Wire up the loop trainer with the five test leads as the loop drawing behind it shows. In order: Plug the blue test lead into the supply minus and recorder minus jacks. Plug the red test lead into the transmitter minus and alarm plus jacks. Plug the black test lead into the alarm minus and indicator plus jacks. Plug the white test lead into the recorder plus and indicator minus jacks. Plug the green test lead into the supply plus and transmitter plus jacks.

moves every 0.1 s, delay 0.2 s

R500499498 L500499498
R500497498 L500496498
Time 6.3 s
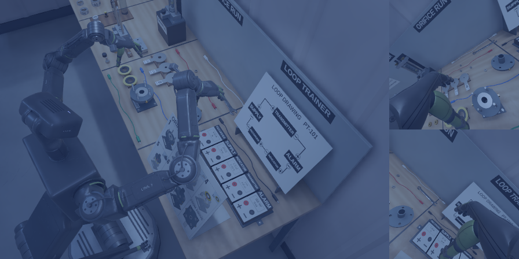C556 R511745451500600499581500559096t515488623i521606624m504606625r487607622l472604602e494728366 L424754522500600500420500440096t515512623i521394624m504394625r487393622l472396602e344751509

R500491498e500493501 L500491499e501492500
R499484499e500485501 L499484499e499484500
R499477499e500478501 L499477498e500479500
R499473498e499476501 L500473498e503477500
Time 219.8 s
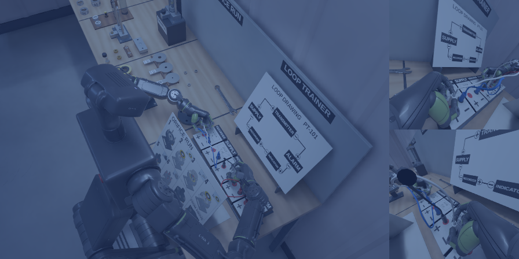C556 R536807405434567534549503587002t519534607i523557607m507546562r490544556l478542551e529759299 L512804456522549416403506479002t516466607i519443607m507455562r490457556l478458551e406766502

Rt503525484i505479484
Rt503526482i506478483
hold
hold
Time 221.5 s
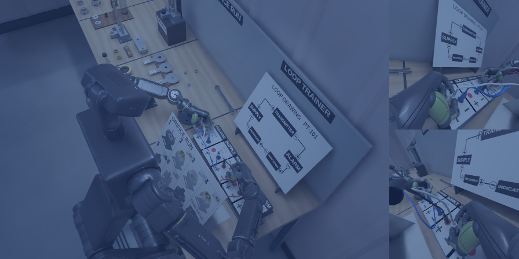C556 R535807405435567535549502587003t519534607i518558607m507546562r490544556l478542551e528759298 L512804456522549416403506479002t516466607i519443607m507455562r490457556l478458551e406766502

hold
hold
hold
R497502499499499500500 L500500499502500500500
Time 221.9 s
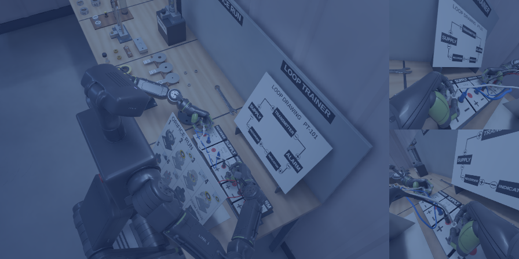C556 R535807405435567535549502587003t518534607i518558607m507546562r490544556l478542551e528759298 L512804456522549416403506479002t516466607i519443607m507455562r490457556l478458551e406766502

R497503499 L500500499504500502500
R498504499498500499500 L499501498507499503500
R498505499498500498500 L500502498508499504500
R498505499498500498500 L499503498508499504500
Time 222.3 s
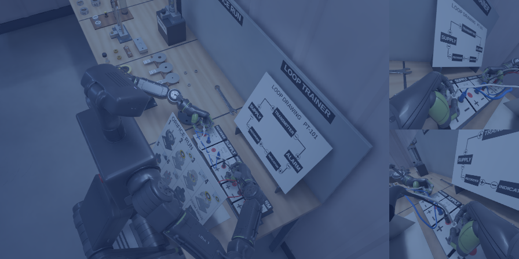C556 R534807405435568534548502588003t518534607i518558607m507546562r490544556l478542551e528759298 L512804456521552417402506479002t516466607i519443607m507455562r490457556l478458551e407764503

R498506499498500498500 L499504498507499504500
R498506499 L498506499505500502500
R497508498 L498506500503500501500e504496502
R497509498498499500500t501525482i505477482 L497507500e502498501
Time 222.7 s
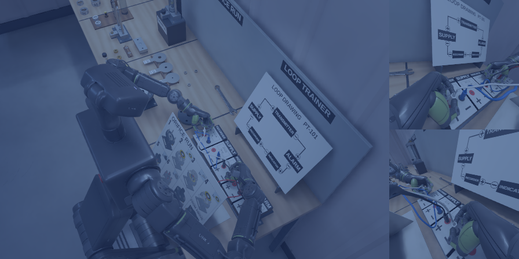C556 R535808406437571533549502587003t518534607i518558608m507546562r490544556l478542551e529758299 L512806455519562424403503477002t516466607i519443607m507455562r490457556l478458551e410757507

R497511498 L497508500
R497513497 L497510500
R498513497 L497511500
R498513497t502523485i505477483 L497511500
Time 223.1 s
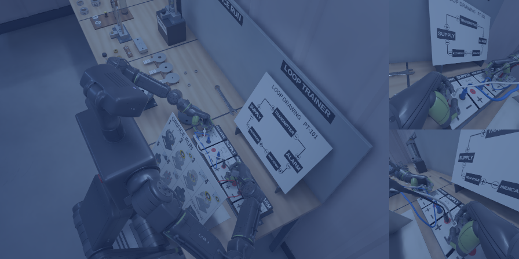C556 R534809406438571532548503588002t519535606i519558607m507546562r490544556l478542551e529759299 L512807455520564425403503477001t517465606i519443608m507455562r490457556l478458551e411756508

R500512497t502522488i504478485 L498510500t501477486
L498509500
hold
hold
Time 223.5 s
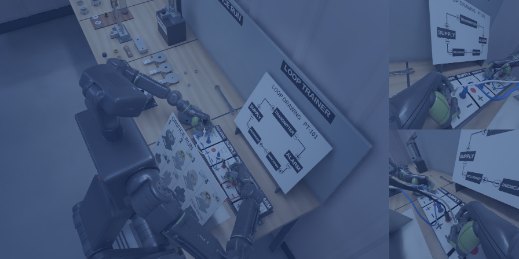C556 R534810406438571532548502588000t520537603i519558607m507546562r490544556l478542551e529759299 L512808455520564425403504477001t518464605i519442608m507455562r490457556l478458551e411757507

R499506498499500500500t500511495i502487494
R498502500t499500500i500499500
R498500500t500498501i500501500
R498499500t500496501i500503500 Lt504476485i505522483
R499493500500499500500e503494499
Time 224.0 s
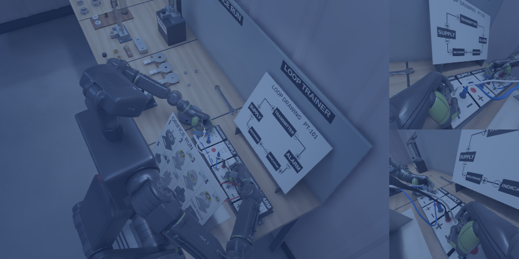C556 R534810406438572532548502588001t519536603i519558607m507546562r490544556l478542551e529759299 L512808455520564425403504477001t518465605i519443608m507455562r490457556l478458551e411757507

R500486500501499499500t501498500
R502483500
R502486500t499500500i500502500m500499504r500498503l500498503
R501492500t498499501i499502500m500499506r500499503l500499503
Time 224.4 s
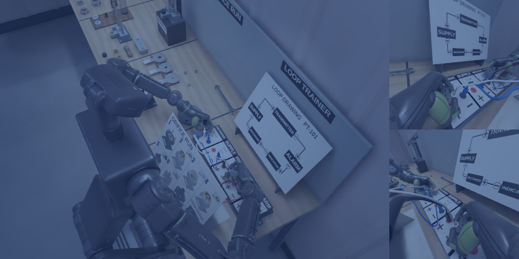C556 R533807405438572532547502588006t519532604i519561607m507546562r490544556l478542551e530757298 L512808455520564425403504477001t518464605i519443608m507455562r490457556l478458551e411757507

R500497500t498498502r500498506l501498506
Ri499501501m500500506r500499503l500499504
Rm500500505l500500503
Rm500499505r500500502l500500502
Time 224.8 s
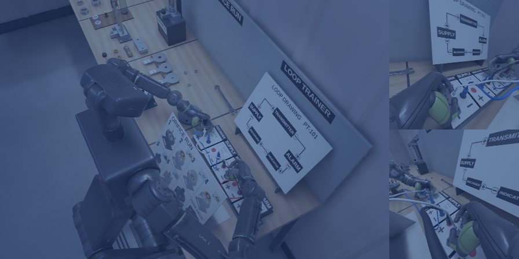C556 R534803405438572532547501588007t518532605i518563607m507545567r490542560l478541554e530755298 L512808455520564425403504477001t518464605i519443608m507455562r490457556l478458551e411757507

Rm500500502
Rm500500502
Rm500500501r500500502l500500501
R500499501
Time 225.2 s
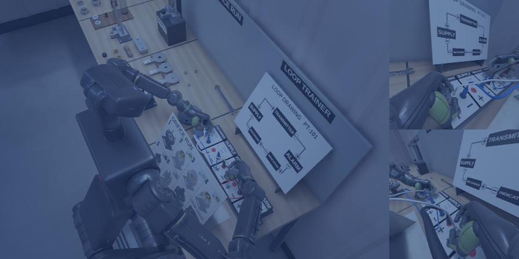C556 R534803405438572532547501588008t518531606i518563608m507544573r490541563l478540558e530755298 L512808455520564425403504477001t518464605i519443608m507455562r490457556l478458551e411757507

hold
R501500501r500499501l501499501
hold
Rr500499501 Lt502477486
hold
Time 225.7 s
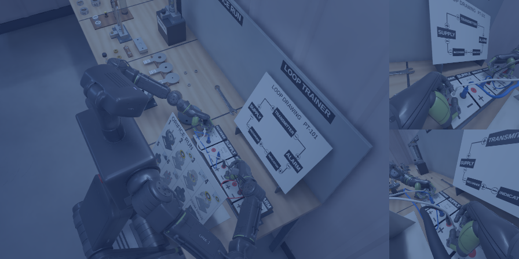C556 R534803406438572532547501588008t518531606i518563608m507544574r490541565l479539559e530756298 L512808455520564425403504477001t519464605i519443608m507455562r490457556l478458551e411757507

R500499500500500499500t500505501i501495500
R500498500
Rt500504500i501494500
Ri501495500
Rt500501500i501495500
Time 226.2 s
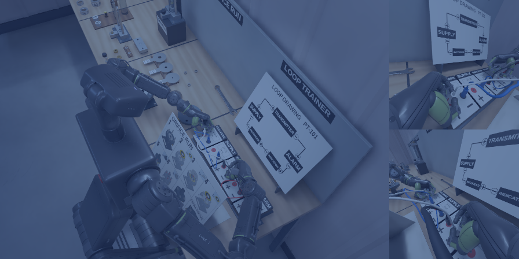C556 R534803405439572532547501588002t518535607i518559608m507544574r490540566l479539560e530755298 L512808455520564425403504477001t518465605i519443608m507455562r490457556l478458551e411757507

Rt500497500i501495500
Ri500495499
R500500500t500503498i500496497
R500502500t501514493i502489492m500500498r500501498l500500498
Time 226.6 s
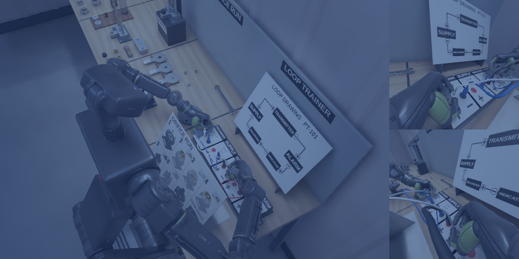C556 R534803405439572532547501588000t518534607i520553609m507544574r490540566l479539560e530755298 L512808455520564426403504477001t518465605i519443608m507455562r490457556l478458551e411757507

R499504500t503522488i504483487m500500497r500500497
R499506500t502518490i503485489m500500497l501500497
R499508499t502519489i504483488m500500497r500500497
R499511499t502521487i504481486m500500497r500500497l501501497
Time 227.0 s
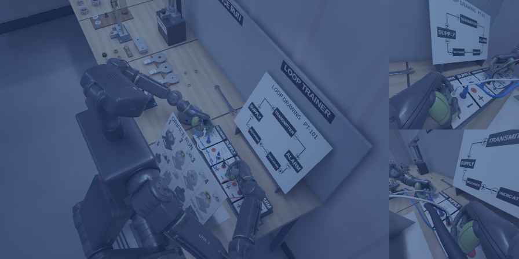C556 R534803406439572532547501588000t518537604i519551606m507544572r491540564l479539558e530756298 L512808455520564426403504477001t518464605i519443608m507455562r490457556l478458551e411757507

R499513498t503523486i505480484m500500497
R499515498i505480485m500500497r499500497l500500498
R499516497t502521488m500500497l500500498
R498514498i504480487m500500497r500501497l500500498
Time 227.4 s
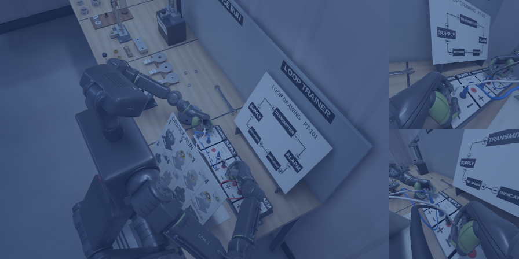C556 R534805406439572533547500588000t519539602i520551604m507544568r491540561l479540555e530756298 L512808455520564426403504477001t518464605i519443608m507455562r490457556l478458551e411757507

R499512497m500500497l500501498
hold
Rm500501498r499501499l500501499
hold
Rt502518491i504483490m500501500 Lt500488494i502513493
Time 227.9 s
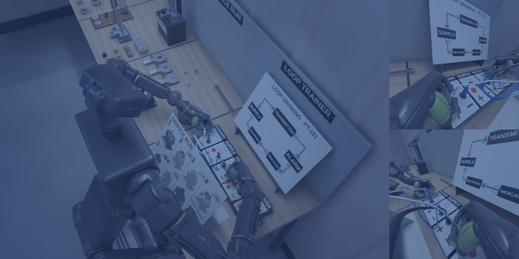C556 R534806406440572533547499588000t519539602i520551604m507545563r490541557l479541552e529757298 L512808455520564426403504477001t518464605i519442608m507455562r490457556l478458551e411757507

R499510498t500506500i501496498m500499505r500500503l500500502 L498506499t501500500i500501500
R499508498t499493503i498512502m499498508r500499504l501498506 L498504499t499502500i499498500
R499505499499500500500t498487504i497518503m499500506r500499508l500499504 L500501499500500500500t499505501i497496500
R500501500500500500500t497485504i496519503m500500506 L501498499t498511501i499489499m500501503r500501502l500501501
R500496500501500500500t498487503i497513502m500500504r500500504l500500502 L501495499500500499500t498512501i498488499m500501507r500503504l501502505
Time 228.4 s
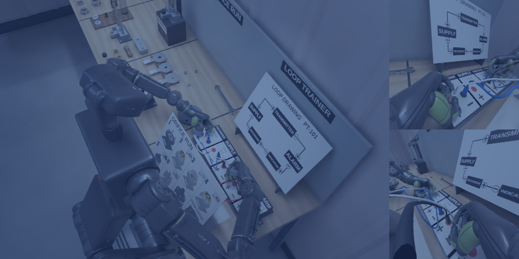C556 R534806406439573532547500588000t519537603i520556604m506543569r490541560l479540555e529757298 L512809455519564426403503477003t519466605i519440608m507455562r490457556l478458551e411757507

R499492500t499496501i499503501r500500502 L500493500t499506501i498493500m500502507r500501505l500501503
R499491499t500501500i500499500 L498493500500501499500m500501507r500501503l501502505
R503489498i500497500m500500501l500500502 L498490503m500500505r500500502l500500503
R508486497 L498487507501500500500t500499500i500501500r500500502
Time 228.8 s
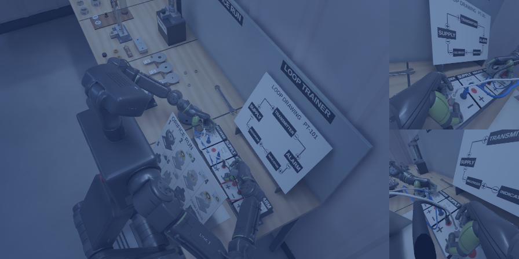C556 R534805406440573533547500588020t517523607i517571608m506543574r490540566l478539558e529757298 L513807455520564426403504477019t517477606i517430608m507457569r490459560l478459554e411756507

R514482499i500499500l501500501 L498480512503499501500m500499502r500500502l500500502
R520479502 L496475516506499502500r500500502
R525475506 L496470520510498503500r500500502
R527471509499501498500 L497467524514498505500r500500502l501500501
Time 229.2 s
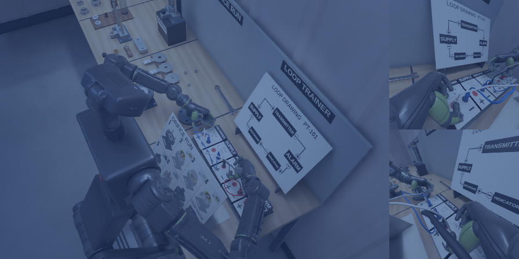C556 R539799405440573533547500588017t517525606i517569608m506543574r490540566l479539559e530755298 L512801459520566428403504477017t517476606i517431608m507457574r490459563l478460558e409753509

R524466509496502496500 L497467525516498506500r500500502
R520461508494503494500e515479511 L496468524517497506500l500501501
R514460505492504491500 L495472522517497506500r500501501l500501501
R508464501489505489500 L494478519517497506500
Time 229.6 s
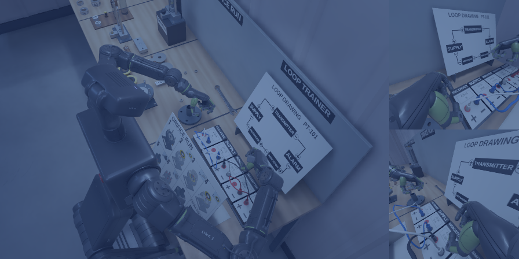C556 R551786409443576531549501587017t517525606i517569608m506543574r490540566l479539559e535751303 L510788470516581444403502474017t517475606i517431608m507456574r490459565l479460559e406742512

R503470498488505488500 L493483517518497506500
R500476497488505488500 L493487515518497506500
R498480496487506488500 L493489513517497506500
R498482496487506487500 L493490513517498506500
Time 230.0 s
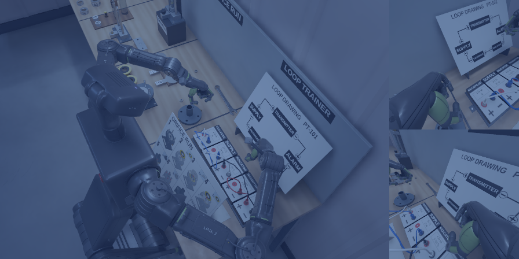C556 R555772409459589521556506583017t517525606i517569608m506543574r490540566l479539559e540741306 L507780480510594467405500470017t517475606i517431608m507456574r490460566l478461560e406736513

R498482496487505487500 L492491514517498507500
R498482496487505488500 L492491513517497507500
R498482497488506488500 L493491513517497506500e512493502
R498483497488505487500 L493491513518497506500
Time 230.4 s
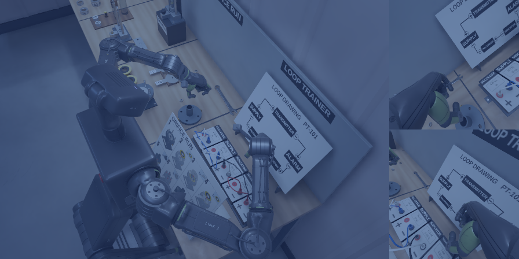C556 R555765407478597506564510576017t517525606i517569608m506543574r490540566l479539559e543734310 L504776487501600492406499466017t517475606i517431608m507456574r490460566l478461560e410734514

R498483496487505487500 L492490514518497506500
R498483496487506488500 L492491513517497506500
R497483497487506488500 L493492513517497506500
R498483496487505487500 L493492514517497506500
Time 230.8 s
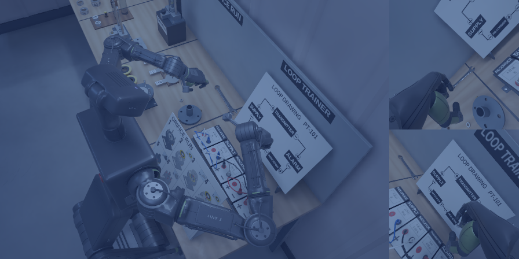C556 R556758405497599489572510568017t517525606i517569608m506543574r490540566l479539559e547727318 L500772494492598518408500461017t517475606i517431608m507456574r490460566l478461560e415731514

R499484496487505488500e503476524 L493492513517497506500
R498486497489505490500e501472520 L493493511515498506500
R498488497491504492500e500476515 L495494508511498504500
R499492498494502494500e499482510 L496495505507499502500
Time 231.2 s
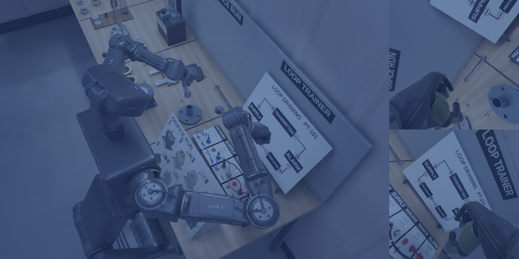C556 R556751403514594470579508560017t517525606i517569608m506543574r490540566l479539559e549719328 L497769501482590541410501457017t517475606i517431608m507456574r490460566l478461560e420731514

R500497498497501497500e499491505 L498498502504500502500
L499499500502500501500
R499499499
R499499499
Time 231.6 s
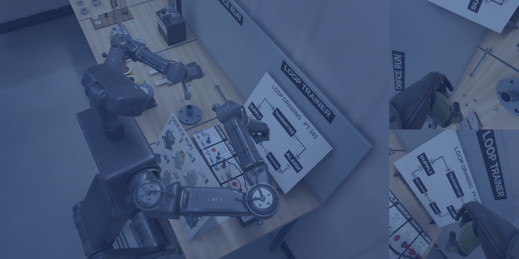C556 R557748403520591462582506557017t517525606i517569608m506543574r490540566l479539559e549711333 L496768504478584549410502456017t517475606i517431608m507456574r490460566l478461560e423730514

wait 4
R499499498
R499499497
hold
hold
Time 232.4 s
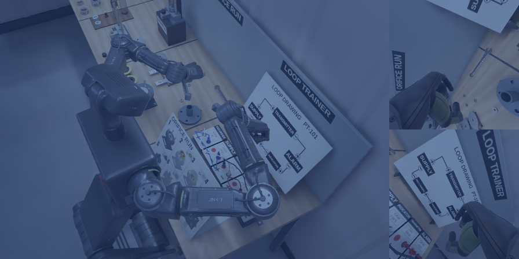C556 R557748402519591463581506558017t517525606i517569608m506543574r490540566l479539559e549711333 L496768504478584549410502456017t517475606i517431608m507456574r490460566l478461560e423730514

hold
B499502500
B496506500
R498499500 B492513500
B488521500
